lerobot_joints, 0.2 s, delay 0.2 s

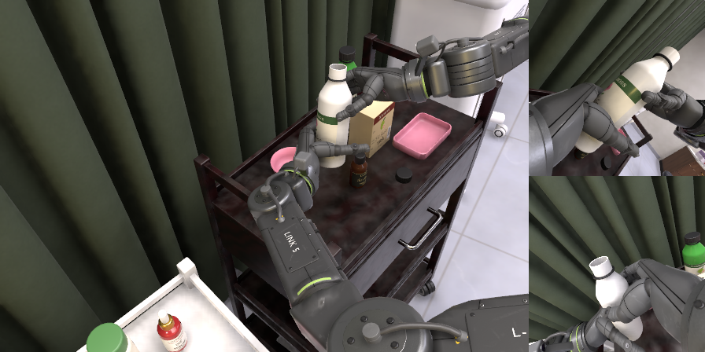R joints 61 34 -71 119 9 -65 148, 562 14 963, 45 82 -35, 84 -52 -13, 43, tips 13 11 105, 17 66 106, 2 67 106, -10 66 102, -23 61 92. L joints 66 33 -88 71 -3 47 159, 541 -2 906, -54 -84 -4, -84 54 2, 80, tips 13 7 104, 18 -86 105, 4 -86 105, -11 -86 102, -23 -83 88. Torso joints 641. Camera 296 541 1440, 42 -53 -73, -83 -55 -8
{"right_j1.pos": 60.7, "right_j2.pos": 33.9, "right_j3.pos": -71.4, "right_j4.pos": 118.6, "right_j5.pos": 9.5, "right_j6.pos": -65.0, "right_j7.pos": 148.0, "right_grip.pos": 53, "right_thumb_x.pos": 13.0, "right_thumb_y.pos": 10.9, "right_thumb_z.pos": 104.5, "right_index_x.pos": 17.4, "right_index_y.pos": 65.6, "right_index_z.pos": 105.5, "right_middle_x.pos": 2.3, "right_middle_y.pos": 66.9, "right_middle_z.pos": 106.5, "right_ring_x.pos": -10.2, "right_ring_y.pos": 66.1, "right_ring_z.pos": 101.7, "right_little_x.pos": -23.3, "right_little_y.pos": 61.4, "right_little_z.pos": 91.8, "left_j1.pos": 66.5, "left_j2.pos": 33.3, "left_j3.pos": -87.6, "left_j4.pos": 71.3, "left_j5.pos": -3.4, "left_j6.pos": 47.3, "left_j7.pos": 159.3, "left_grip.pos": 100, "left_thumb_x.pos": 13.0, "left_thumb_y.pos": 7.1, "left_thumb_z.pos": 104.2, "left_index_x.pos": 17.6, "left_index_y.pos": -86.0, "left_index_z.pos": 105.3, "left_middle_x.pos": 3.5, "left_middle_y.pos": -85.6, "left_middle_z.pos": 105.2, "left_ring_x.pos": -10.7, "left_ring_y.pos": -86.2, "left_ring_z.pos": 102.1, "left_little_x.pos": -23.1, "left_little_y.pos": -83.5, "left_little_z.pos": 88.2, "t1.pos": 640.6}

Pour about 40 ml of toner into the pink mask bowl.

{"right_j1.pos": 60.7, "right_j2.pos": 34.0, "right_j3.pos": -71.4, "right_j4.pos": 118.7, "right_j5.pos": 9.6, "right_j6.pos": -65.0, "right_j7.pos": 148.0, "right_grip.pos": 35, "right_thumb_x.pos": 12.0, "right_thumb_y.pos": 40.9, "right_thumb_z.pos": 97.5, "right_index_x.pos": 17.4, "right_index_y.pos": 56.7, "right_index_z.pos": 104.4, "right_middle_x.pos": 3.4, "right_middle_y.pos": 45.9, "right_middle_z.pos": 100.5, "right_ring_x.pos": -10.1, "right_ring_y.pos": 62.8, "right_ring_z.pos": 101.7, "right_little_x.pos": -23.3, "right_little_y.pos": 61.2, "right_little_z.pos": 91.8, "left_j1.pos": 66.8, "left_j2.pos": 33.3, "left_j3.pos": -87.6, "left_j4.pos": 70.1, "left_j5.pos": -3.4, "left_j6.pos": 48.5, "left_j7.pos": 159.5, "left_grip.pos": 100, "left_thumb_x.pos": 13.1, "left_thumb_y.pos": 7.4, "left_thumb_z.pos": 104.8, "left_index_x.pos": 17.7, "left_index_y.pos": -86.1, "left_index_z.pos": 105.6, "left_middle_x.pos": 3.6, "left_middle_y.pos": -85.9, "left_middle_z.pos": 105.2, "left_ring_x.pos": -10.6, "left_ring_y.pos": -85.7, "left_ring_z.pos": 102.0, "left_little_x.pos": -23.1, "left_little_y.pos": -85.3, "left_little_z.pos": 86.9, "t1.pos": 640.7}
